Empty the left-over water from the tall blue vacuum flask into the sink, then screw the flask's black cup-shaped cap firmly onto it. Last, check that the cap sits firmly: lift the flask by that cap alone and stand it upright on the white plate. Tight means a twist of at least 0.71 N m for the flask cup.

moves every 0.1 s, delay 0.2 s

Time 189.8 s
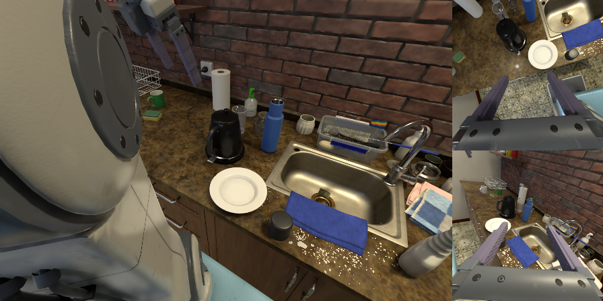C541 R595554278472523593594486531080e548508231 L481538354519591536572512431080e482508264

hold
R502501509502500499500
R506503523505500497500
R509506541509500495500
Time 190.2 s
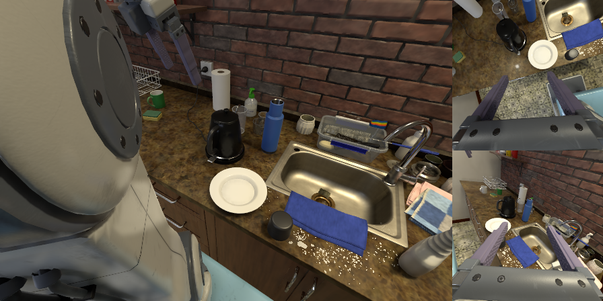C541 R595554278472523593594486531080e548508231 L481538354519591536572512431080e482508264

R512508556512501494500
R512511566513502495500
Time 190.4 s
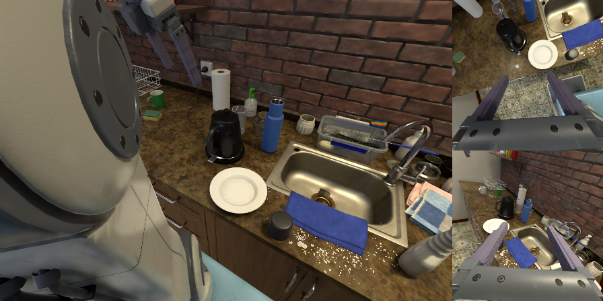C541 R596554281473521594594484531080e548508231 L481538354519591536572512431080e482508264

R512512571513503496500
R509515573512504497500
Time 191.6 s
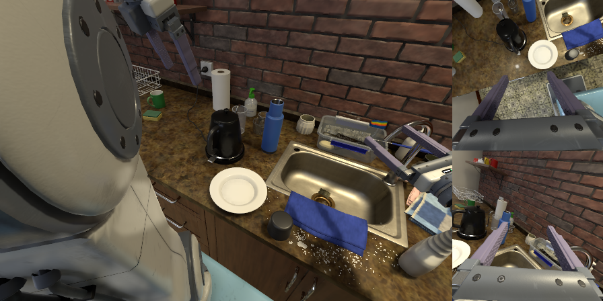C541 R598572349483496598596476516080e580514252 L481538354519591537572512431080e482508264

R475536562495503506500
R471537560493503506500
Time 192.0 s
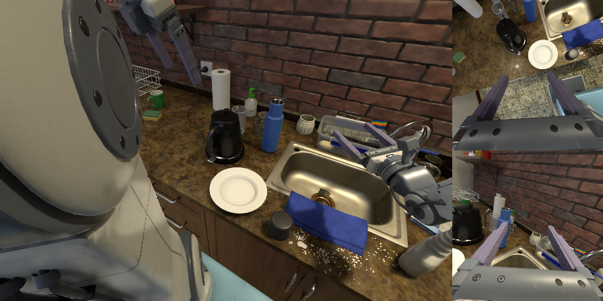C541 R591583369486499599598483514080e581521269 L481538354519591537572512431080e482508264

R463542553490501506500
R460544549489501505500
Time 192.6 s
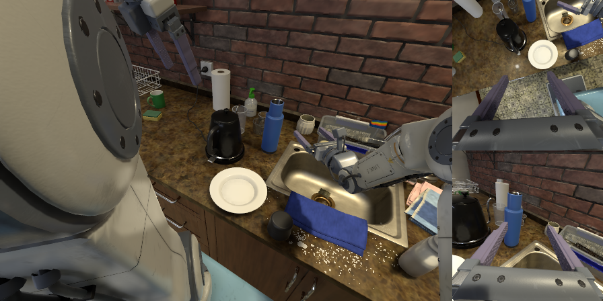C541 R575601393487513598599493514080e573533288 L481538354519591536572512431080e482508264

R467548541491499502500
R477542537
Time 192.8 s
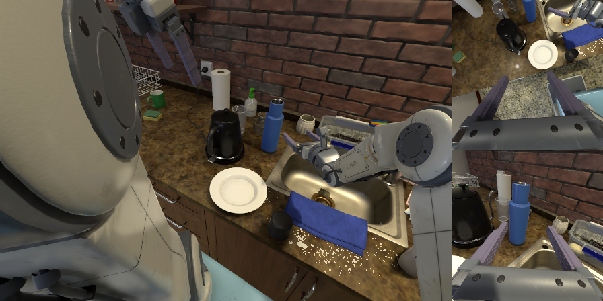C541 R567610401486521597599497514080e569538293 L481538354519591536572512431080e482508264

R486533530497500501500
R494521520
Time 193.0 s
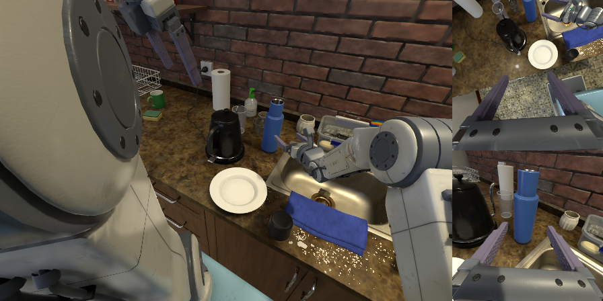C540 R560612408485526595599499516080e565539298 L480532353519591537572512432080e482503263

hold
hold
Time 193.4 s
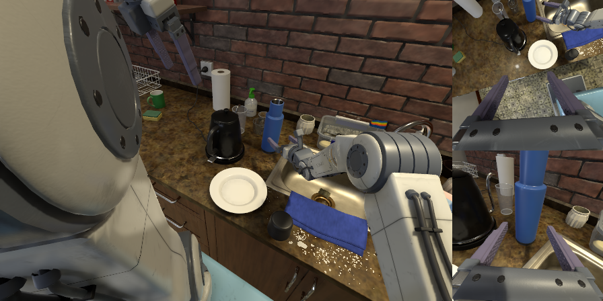C541 R559625414485528595599500515080e564554304 L481538354519591536572512431080e482508264

R498504512
R496507524
R494511535
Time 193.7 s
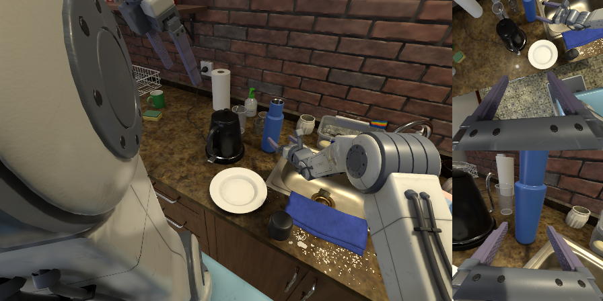C541 R559625415485528595599500515080e564554304 L481538354519591536572512431080e482508264

R494511539
R494511539
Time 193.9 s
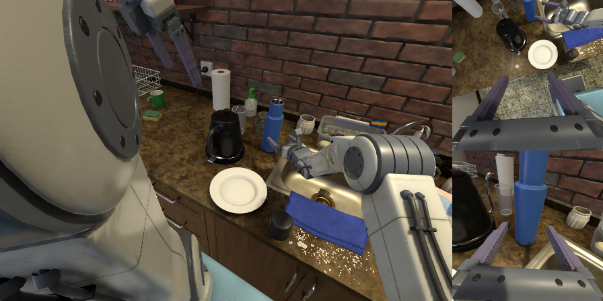C541 R559626418485528595599500515080e564557305 L481538354519591536572512431080e482508264

R494511538
R494511536
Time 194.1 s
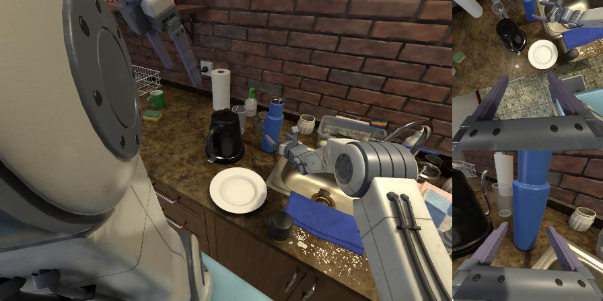C540 R556622424485528595599500516080e563557307 L480532353519591537572512432080e482503263

R494510535
R495509530
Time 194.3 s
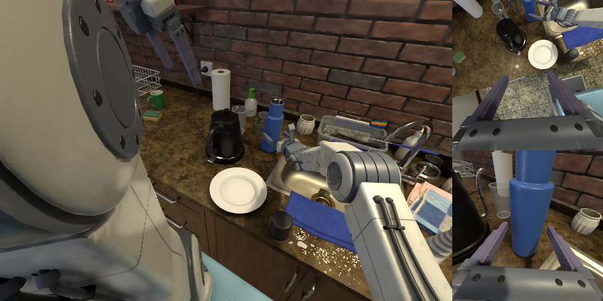C540 R555624430484528595599500516080e562564309 L480532353519591537572512432080e482503263

R497506523
R499503514
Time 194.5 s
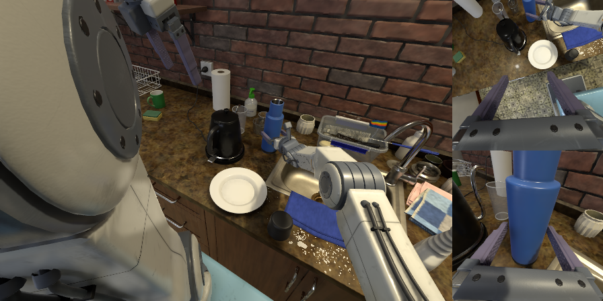C541 R556632436485528595599500515080e562578311 L481538354519591536572512431080e482508264

hold
R501500503
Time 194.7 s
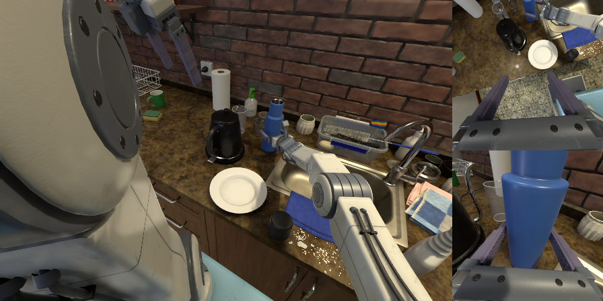C540 R553627440484528595599500516080e561581312 L480532353519591537572512432080e482503263

hold
hold
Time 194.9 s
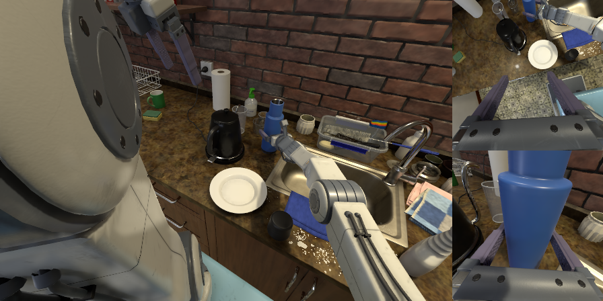C541 R555633442485528595599500515080e561591312 L481538354519591536572512431080e482508264

R500500500500500500460
R500500500500500500460
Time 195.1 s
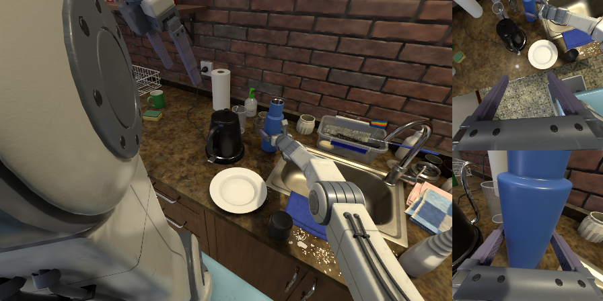C541 R555633442485528595599500515080e561592312 L481538354519591536572512431080e482508264

R500500500500500500490
R500500500500500500490
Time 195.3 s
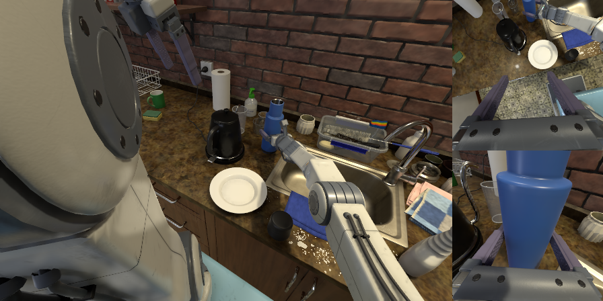C541 R555633442485528595599500515073e561592312 L481538354519591536572512431080e482508264

R500500500500500500490
hold
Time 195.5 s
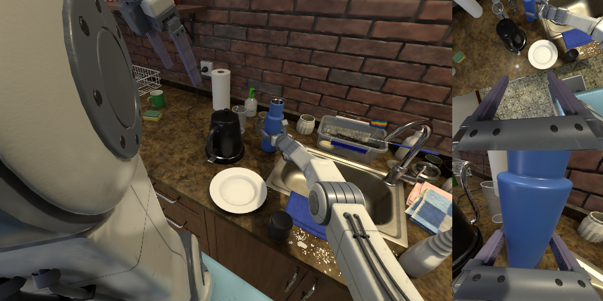C541 R555633442485528595599500515073e561592312 L481538354519591536572512431080e482508264

hold
R500490500
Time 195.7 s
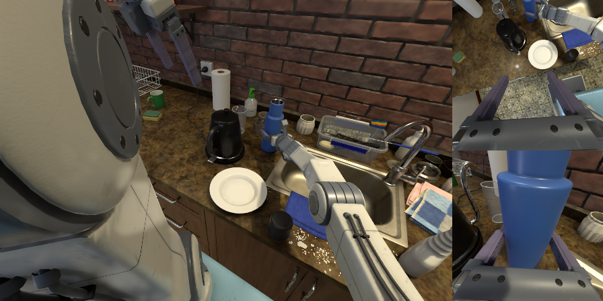C541 R555633442485528595599500515073e561592312 L481538354519591536572512431080e482508264

R500480499
R501468496500500501500
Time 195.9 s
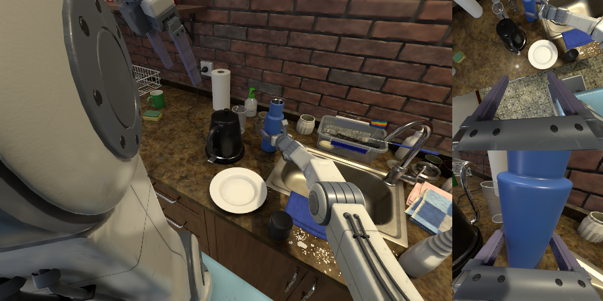C541 R555633442485528595599500515073e561592312 L481538354519591536572512431080e482508264

R503462490500501504500
R509469477498501509500
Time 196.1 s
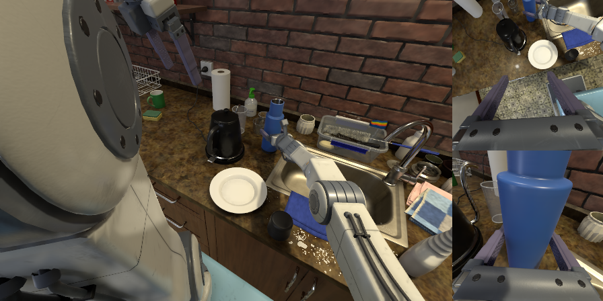C540 R554626442485528595599500516073e561584312 L480532353519591537572512432080e482503263

R515478463497502514500
R520488450495502519500
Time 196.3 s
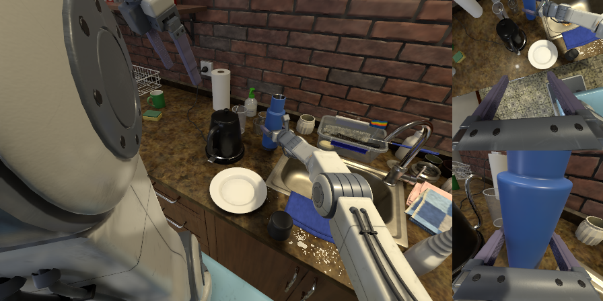C540 R554622441485528595599501516073e561577311 L480532353519591537572512432080e482503263

R522494443495503522500
R523498440494503523500
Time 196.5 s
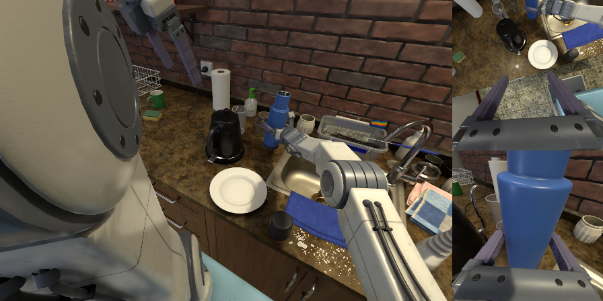C540 R556616436484528595599508515073e562566310 L480532353519591537572512432080e482503263

R523499439494502523500
R524499439494502524500
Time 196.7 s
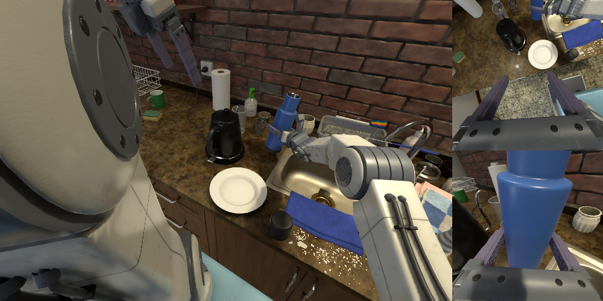C540 R559615427482528594597520513073e565556307 L480532353519591537572512432080e482503263

R524499439494502524500
R523499440494503524500
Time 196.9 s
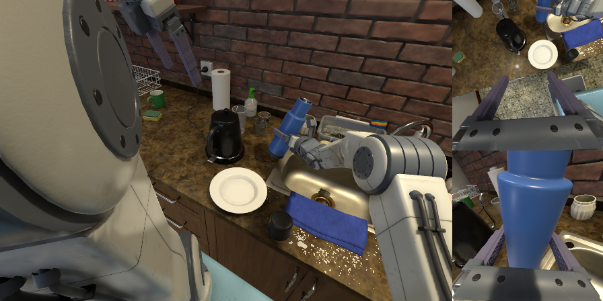C540 R563615418480529594594533510073e568548303 L480532353519591537572512432080e482503263

R522500441494503524500
R518501447494503525500
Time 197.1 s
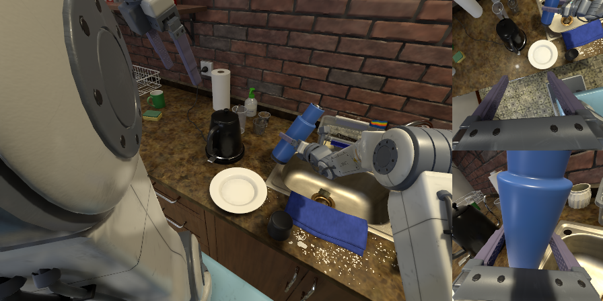C541 R569621408478529593589545507073e572549300 L481538354519591536572512431080e482508264

R512504456494504525500 L501501501500501500500
R501508471493505526500 L508510505500508502500
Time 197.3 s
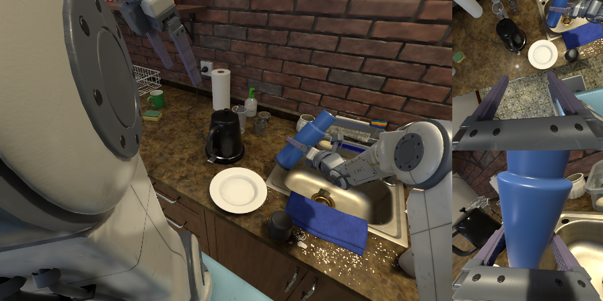C541 R572621399476529593582556504073e576544296 L481538354519591536572512431080e482508264

R491512484492506527500 L517521510499517505500
R484515495492507528500 L529534515499527508500
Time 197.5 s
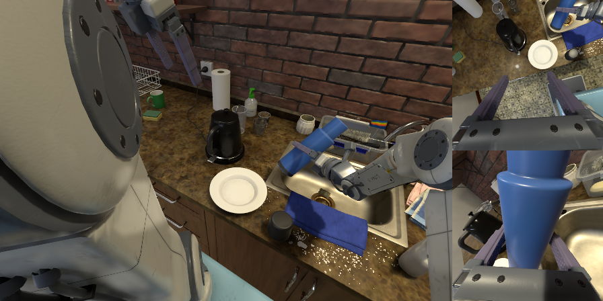C541 R575621391474528592574567500073e579542293 L481538354519591536572512431080e482508264

R482516500492508528500 L538542518498534510500
R483514503492508528500 L544548517498539511500
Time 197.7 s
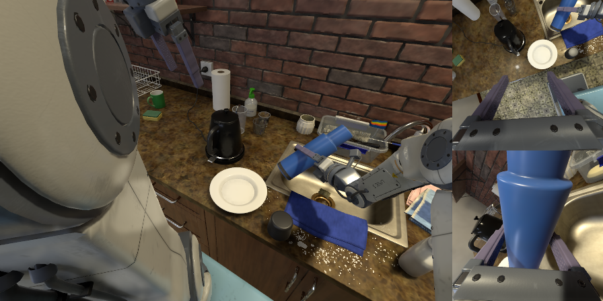C541 R574623387473528592563577495073e579542293 L483540355520592535566513426080e482508265

R485513504493507527500 L547550513499541511500
R489510505495506526500 L548551508499541510500
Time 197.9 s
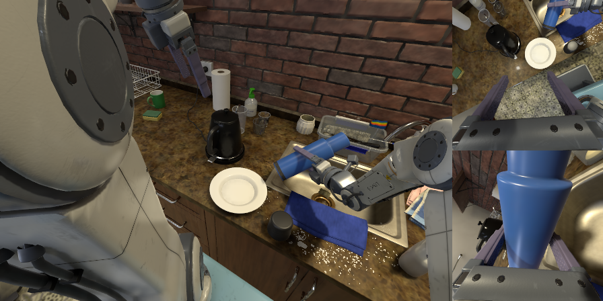C541 R571625387472528592550586489073e578543295 L488547358521593530552516416080e480508268

R491508506496506525500 L549551503500541510500
R494506507497506525500 L549552498500541510500
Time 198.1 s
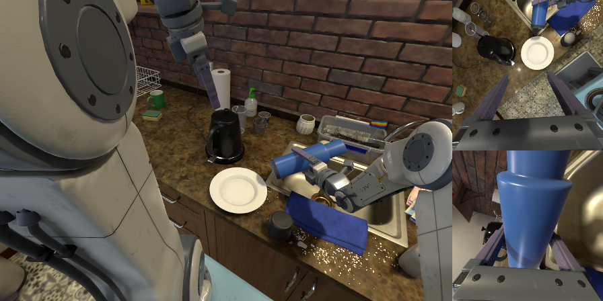C540 R567622388471527592535592484073e576539296 L495549359521595525531517407080e479501272

R496503507497506524500 L549552494500542510500
R498500506498505524500 L548551488500542509500
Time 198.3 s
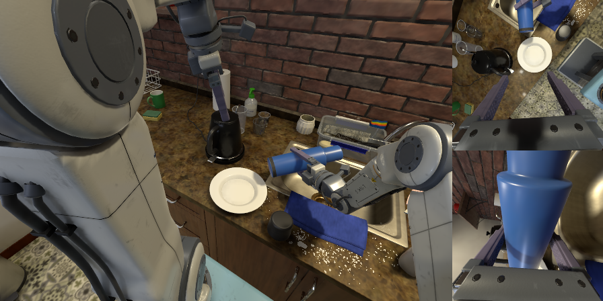C541 R567629389472525592521596480073e576547298 L504563361520596519507518402080e479507277

R501496505499504524500 L547551484500542509500
R503494505499504524500 L546550479500542508500
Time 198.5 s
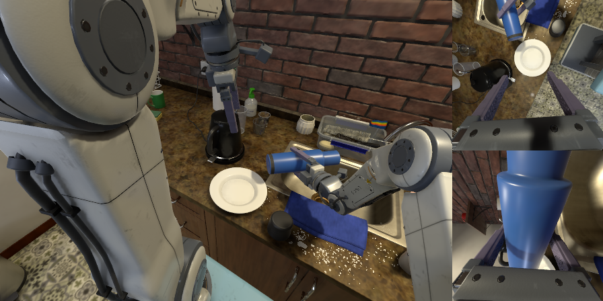C541 R566630390471523593507597478073e576550299 L512572361518597515484518403080e480507280

R505492505500504523500 L544550476500543508500
R507490504500503524500 L542550471500544508500
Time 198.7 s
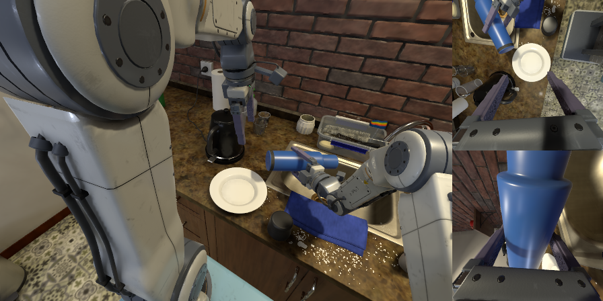C540 R565624391470520593493597477073e576546300 L518574358516598511461516409080e481501283

R510486503501503525500 L540549467500544508500
R513482502502502526500 L537549463500544507500
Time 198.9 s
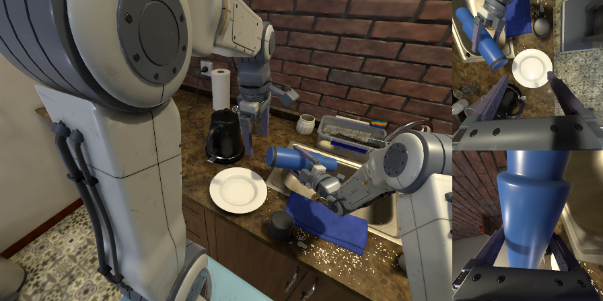C541 R567629392471516594479595477073e577553301 L526588355513599507439514422080e484508287

R516480500502502527500 L533548461499544507500
R519479499502501528500 L529549459499544507500
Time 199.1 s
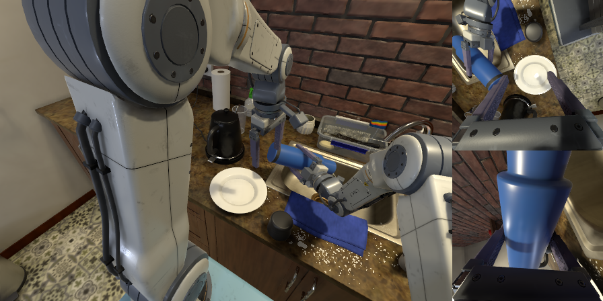C540 R567621392470511595466591478073e578548301 L532590349510599504422510438080e487502289

R523478498502500530500 L525550460499541506500
R526478497503499531500 L519552466500533505500
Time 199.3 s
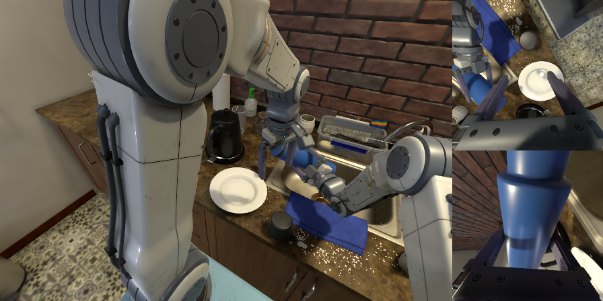C541 R570624393470506595452585480073e580555301 L539604344507600502409507460080e491509292

R527479497502499530500 L513553476500523503500
R523483497502498525500 L507546486500513501500
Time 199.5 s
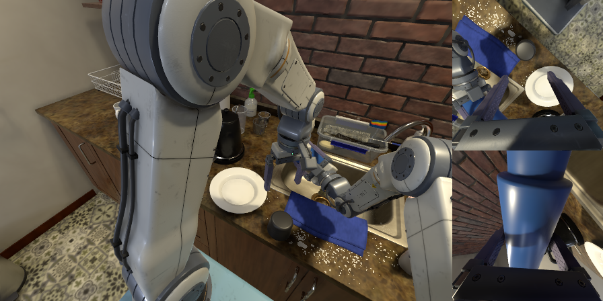C541 R574621392470500595439577481073e582555300 L543612337503600500401503483080e496510294

R518487498501499518500 L503535493
R510493499501499510500 L501521497
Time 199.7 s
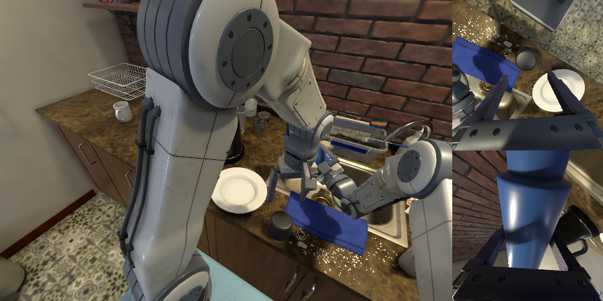C541 R578618392470493595426565482073e585556300 L546621333500600500400500499080e501512296

hold
L500503500500500500500
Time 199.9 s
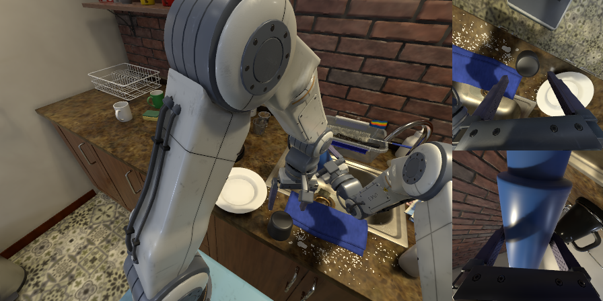C541 R582615391470489595419556481073e587557300 L546627331500600500400500504080e504513298

R500499500500500501500
hold
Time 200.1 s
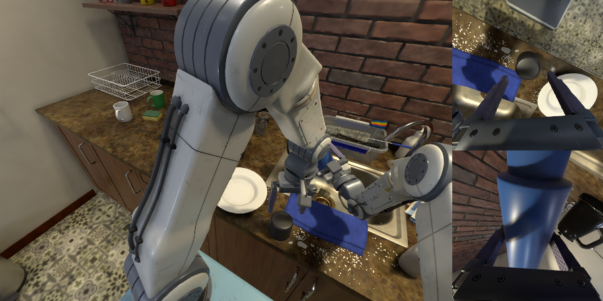C541 R583615391471487595417553481073e588558299 L547630331500600500400500504080e505514299

hold
R500499499
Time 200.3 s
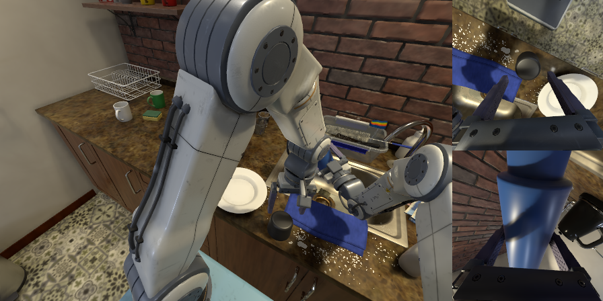C541 R583614391471487595417553482073e588558299 L546630331500600500400500504080e506514299

hold
hold
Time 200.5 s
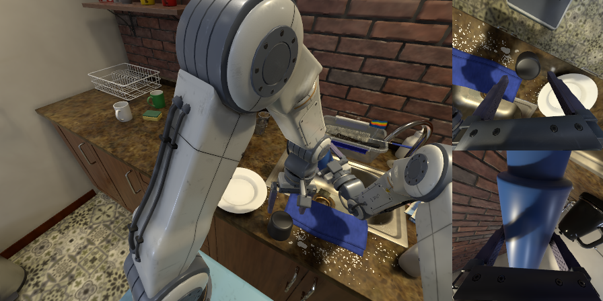C541 R583614391471487595417552481073e588558299 L546630331500600500400500504080e506514299

hold
hold
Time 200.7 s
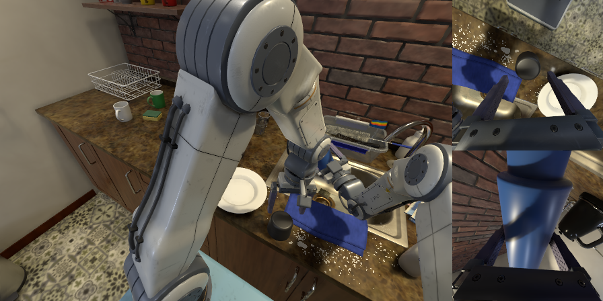C541 R583614391471487595417552481073e588558299 L546630331500600500400500504080e506514299

hold
hold
